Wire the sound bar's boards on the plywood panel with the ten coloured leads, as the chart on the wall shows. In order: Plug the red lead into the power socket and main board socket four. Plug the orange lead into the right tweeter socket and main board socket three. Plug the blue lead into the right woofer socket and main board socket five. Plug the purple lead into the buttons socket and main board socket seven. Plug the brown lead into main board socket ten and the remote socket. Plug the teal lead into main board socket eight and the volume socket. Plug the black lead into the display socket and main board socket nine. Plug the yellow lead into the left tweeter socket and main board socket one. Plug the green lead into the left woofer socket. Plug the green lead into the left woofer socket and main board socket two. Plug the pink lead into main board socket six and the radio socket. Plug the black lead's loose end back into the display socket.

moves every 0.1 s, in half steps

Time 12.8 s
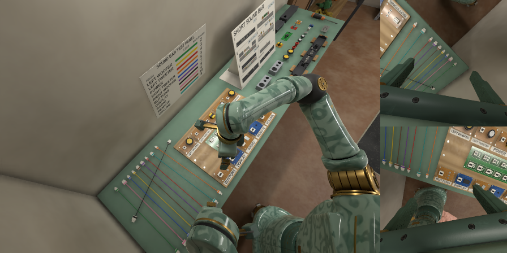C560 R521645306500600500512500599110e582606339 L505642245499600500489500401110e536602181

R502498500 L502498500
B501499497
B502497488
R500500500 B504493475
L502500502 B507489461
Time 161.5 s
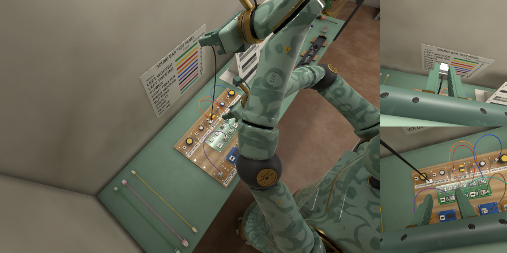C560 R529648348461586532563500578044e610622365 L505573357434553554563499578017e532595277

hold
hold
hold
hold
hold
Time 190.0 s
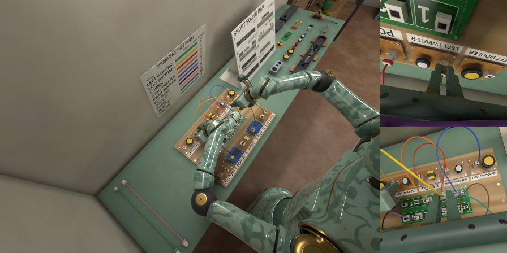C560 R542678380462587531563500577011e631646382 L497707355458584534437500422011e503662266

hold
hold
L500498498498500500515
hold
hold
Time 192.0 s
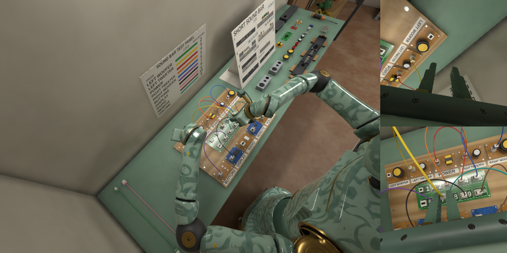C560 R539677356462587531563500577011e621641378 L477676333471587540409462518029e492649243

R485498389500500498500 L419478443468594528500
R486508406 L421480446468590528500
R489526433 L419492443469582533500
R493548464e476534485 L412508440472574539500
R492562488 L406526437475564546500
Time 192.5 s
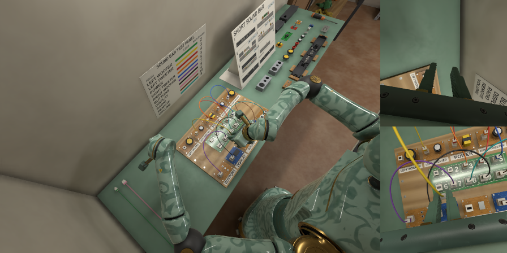C560 R535684338462587532563499577011e609638369 L454675318472590534461457581029e491650235

R492568500 L405536434478556551500
R489560506 L403542432481550555500
R480548510 L402546430483550556500
R468534516 L403546432483550554500
R462524519 L403546434483548554500
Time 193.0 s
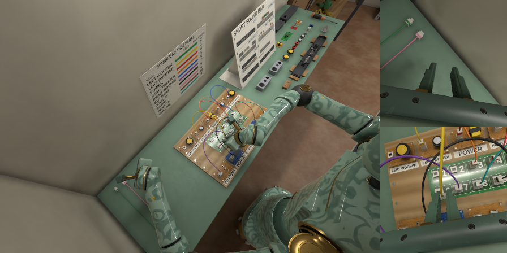C560 R529697340463587532563499577011e607650367 L429686300449577538520468593029e493657220

R459516521500500502500 L410546438484542550500
R457514520 L423546446487532544500
R459514521 L434546454491522537500
R462516519 L445548461492514531500
R469514514 L452548466495508527500
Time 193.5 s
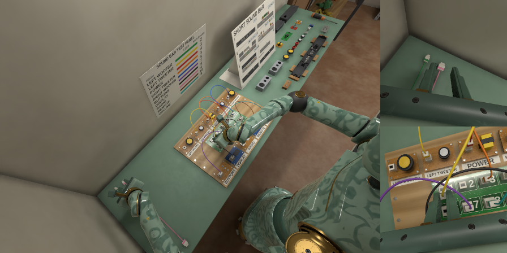C560 R519702346462587532563499577011e603654363 L410699287434562543548490587029e495662211

R477514512 L455550469495506526500
R484512507 L462542474496506522500
R491508504 L473530480497504516500
L486514489
L495506495499500504500
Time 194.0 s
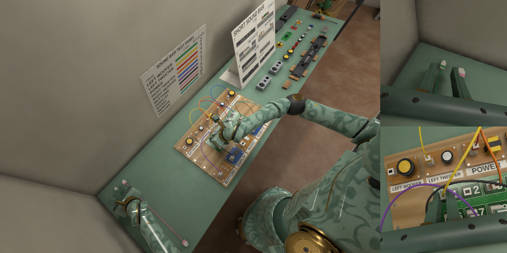C560 R516704347462587532563500577011e602656361 L402707282427553543551500586029e496666211

hold
hold
hold
R500502500 L495502505500500500490
R500506500 L488506508
R500512500 L481514513
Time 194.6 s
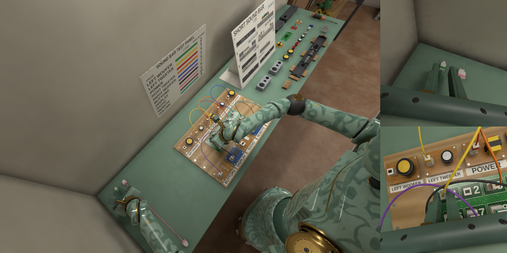C560 R516705347462587532563500577011e602657361 L401708283427553543551500586019e496667213

R500514500 L479518512
R500516500 L482516511502500500500
R500518502 L488516508
R498522502 L493514507
R497526504 L493514507
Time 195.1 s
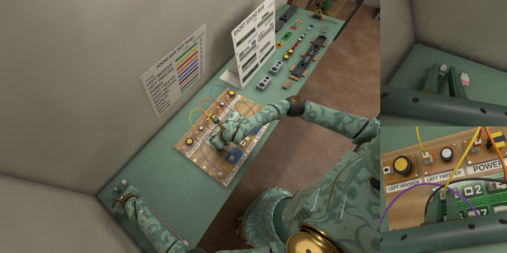C560 R516708347461587532563500577011e602659360 L397713285427553544551500586019e496669222

hold
R500514502 L496504501500500500481
R500508502
R500502500
R500500500
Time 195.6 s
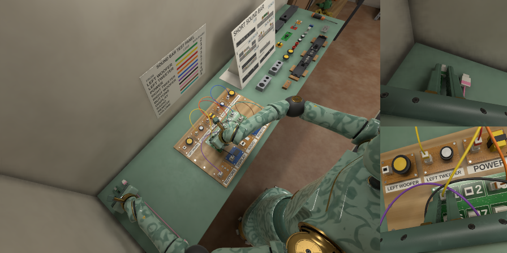C560 R516708347462587532563500577011e602659360 L396714286427553544552500586011e496670223

hold
hold
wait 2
R500500500500500500515
hold
hold
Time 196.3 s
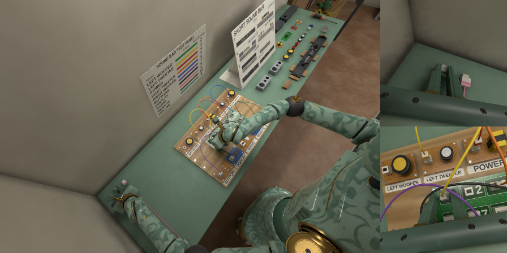C560 R516708347462587532563500577026e602659360 L396714286427553544552500586011e495670223

hold
R503494496 L502496500
R507486495 L502488498
R514468491 L505468495
R520446483 L510442492
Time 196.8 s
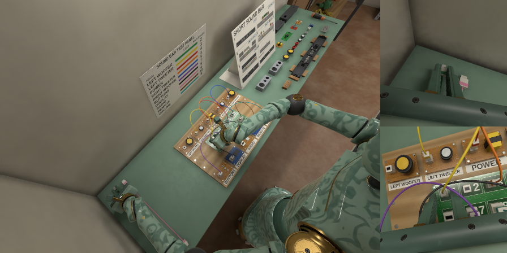C560 R517704346462587531563500577026e602657361 L397710285427553544551500586011e495669221

R522426482 L517416487500502500500
R519412485 L522396482
R514400491 L527384479e501446441
R510394492 L529378479500502500500
R505388497 L529374479
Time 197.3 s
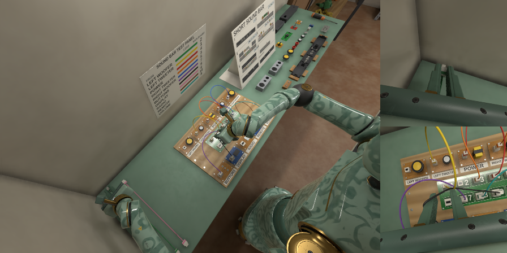C560 R522682342463588531563499578026e603644363 L403682281428553545552500585011e495657207

R498376502 L526368481500502498500
R500498498500500500500 L500498498500500500500
R500520502500502502500
hold
hold
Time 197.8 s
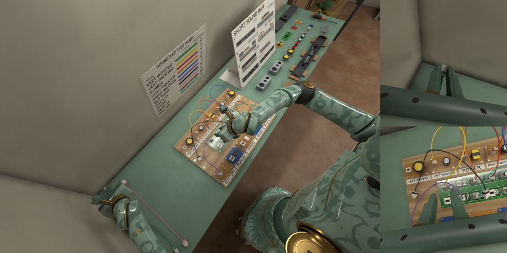C560 R522679342464588531562497578026e603640363 L403679280428553545552500585011e496655205

hold
hold
hold
hold
hold
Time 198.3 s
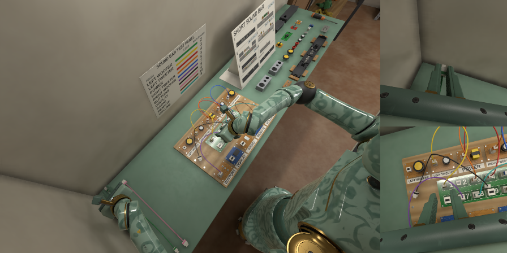C560 R523679342464588531562498578026e603640363 L404678280428553545552500585011e496655205

R502498498
hold
hold
hold
hold
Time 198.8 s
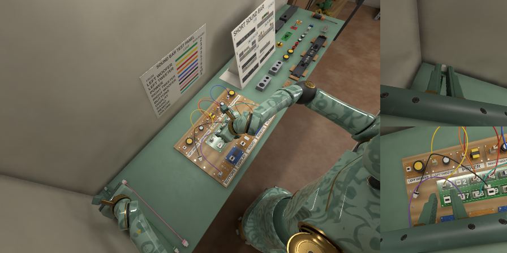C560 R523679342464588531562498578026e603640363 L404678280428553545552500585011e496655205

R515500507500502498503
R534498515
R560498528498506498500
R578500538499508496500
R589508544499508494500
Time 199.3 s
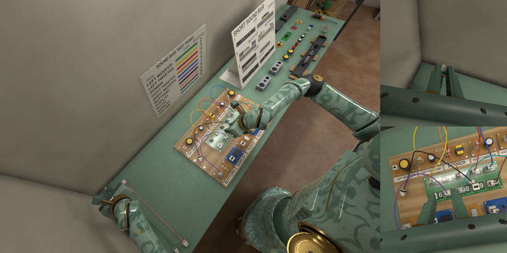C560 R536679348467589532565497576029e611638370 L404678280428553545553500585011e496655205

R591518544499508494500e572506551
R585536543499508496500
R572550539497508495500
R553558533499506496500
R531558529499504496500
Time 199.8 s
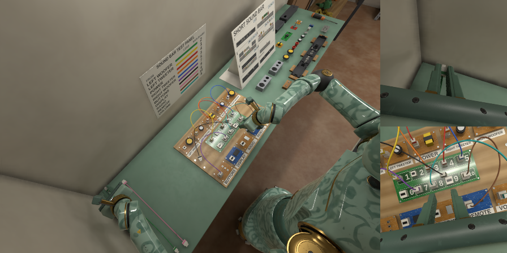C560 R554691358472590533569496572029e627643381 L404678280428553545553500585011e496655205

R509556526
R491550523
R487538516
R490524510
R495510505
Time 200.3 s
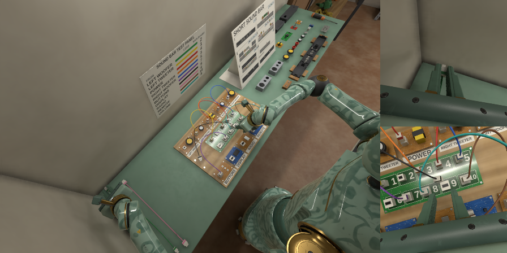C560 R552701363473591532570495571029e629652381 L404678280428553545552500585011e496655205

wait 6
R502498500
hold
hold
hold
R496502501
R491506504
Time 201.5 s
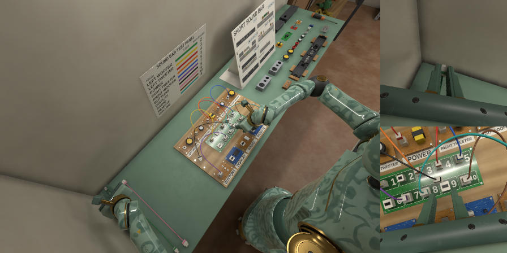C560 R552701364473591532570495571029e629652381 L404678280428553545552500585011e496655205

R482514509
R477520516500498500500
R475524515
R477524514
R484518511
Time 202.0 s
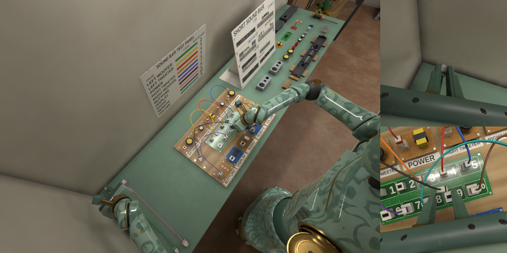C560 R546707367473591532569495572029e626657379 L404678280428553545552500585011e496655205

R490514508
R495508505
R498504502
hold
hold
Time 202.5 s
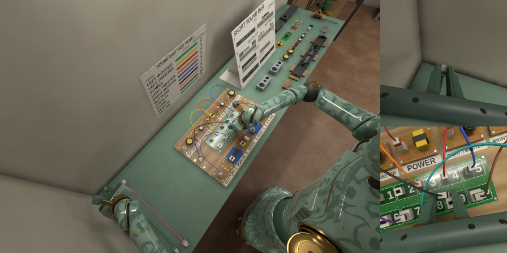C560 R544709368473591532569495572029e625658379 L404678280428553545552500585011e496655205

R500498500500500498471
hold
hold
hold
hold
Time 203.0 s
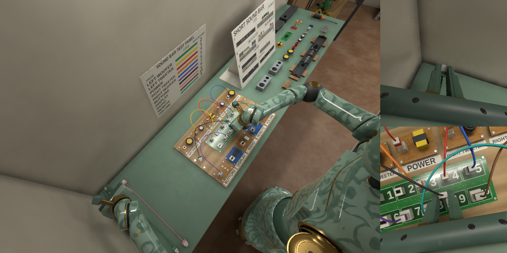C560 R544709368474591532569494572017e625658378 L404678280428553545552500585011e496655205

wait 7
R502494500
R502488500
R504480499500498502500
R507476497499496504500
R515478497500494508500
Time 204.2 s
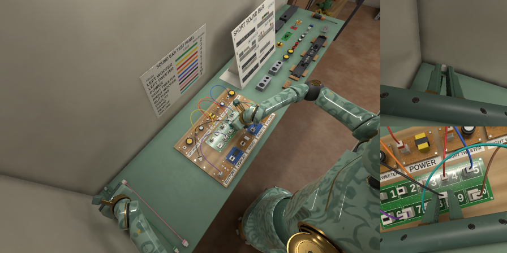C560 R545706368472591532568495573017e626656379 L404678280428553545553500585011e496655205

R523484496500494512500
R525490497500494512500
R521494496500494510500
R513496498
R506498499500498502500
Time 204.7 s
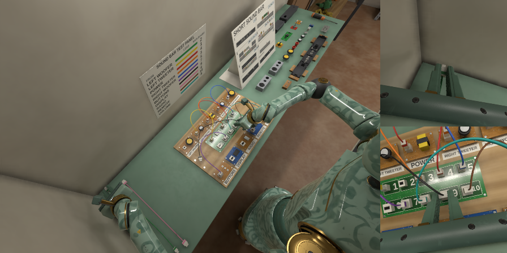C560 R550703368463588530564501576017e635658383 L404678280428553545553500585011e496655205

hold
hold
hold
hold
R500504500502500502500
R500508500504500503500
